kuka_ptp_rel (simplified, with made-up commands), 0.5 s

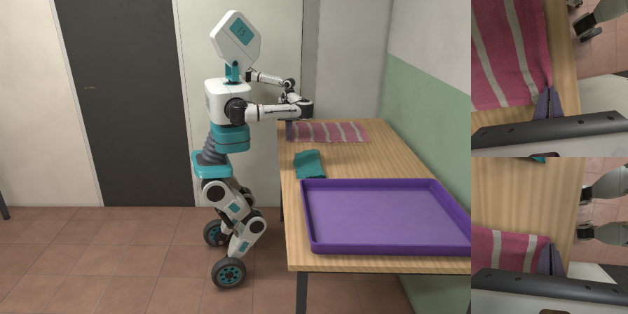R joints 88 7 -92 95 -92 88 17, 391 38 16, 0 1 -100, -94 33 0, 2. L joints 95 53 -100 98 -88 84 -65, 476 284 15, 0 0 -100, -94 33 0, 4. Torso joints 269. Base. Camera -258 -1774 813, 16 89 -43, 98 -20 -5

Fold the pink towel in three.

R: PTP_REL {A1 0.03, A2 0.22, A3 0.06, A4 -1.02, A5 0.08, A6 0.01, A7 -1.25}
R: GRIP(0.0)
L: PTP_REL {A1 -0.12, A2 -0.77, A3 0.16, A4 -0.93, A5 -0.17, A6 -0.23, A7 -0.10}
L: GRIP(0.0)
